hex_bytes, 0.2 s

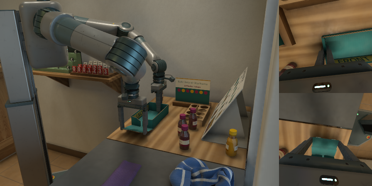R -48 523 1015, 0 100 0, -89 0 45, 112. L 98 542 1298, 0 100 -1, -45 -1 -89, 9. Base. Camera 561, -1 32 95, 100 4 0

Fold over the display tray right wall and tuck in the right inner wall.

77280071A800800800260800800800800800800FFF800800800
